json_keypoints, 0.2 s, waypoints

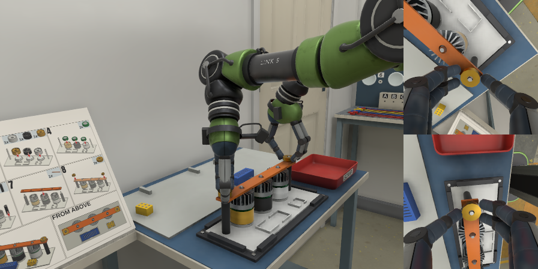R 387 -71 105, -12 -1 -99, -99 -3 12, 25, tips 0 -21 143, 12 21 146, -12 20 146. L 385 205 103, 7 -8 -99, -61 78 -11, 30, tips 0 24 145, 12 -23 146, -12 -23 146. Base. Camera 2 701 375, 64 -73 -24, -75 -66 -4
{"right": {"points": [400.7, -70.7, 224.1, 408.9, -70.9, 102.3, 364.4, -72.1, 107.5], "thumb": [0.0, -21.4, 143.4], "index": [11.5, 21.1, 146.0], "middle": [-11.5, 20.1, 145.7]}, "left": {"points": [376.6, 215.1, 222.5, 369.6, 224.9, 100.5, 400.3, 185.4, 105.9], "thumb": [0.0, 24.1, 144.9], "index": [11.5, -23.2, 146.3], "middle": [-11.5, -23.3, 146.5]}, "base": [0.0, 0.0, 0.000]}

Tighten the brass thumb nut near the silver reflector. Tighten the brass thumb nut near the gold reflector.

{"right": {"points": [399.0, -68.2, 224.4, 407.4, -65.2, 102.7, 366.2, -78.6, 107.4], "thumb": [0.0, -19.6, 142.7], "index": [11.5, 20.6, 145.9], "middle": [-11.5, 20.1, 145.6]}, "left": {"points": [374.8, 212.9, 222.5, 364.1, 220.1, 100.6, 404.8, 190.9, 105.7], "thumb": [0.0, 22.9, 144.7], "index": [11.5, -22.9, 146.2], "middle": [-11.5, -23.3, 146.4]}, "base": [-0.2, -0.4, 0.000]}
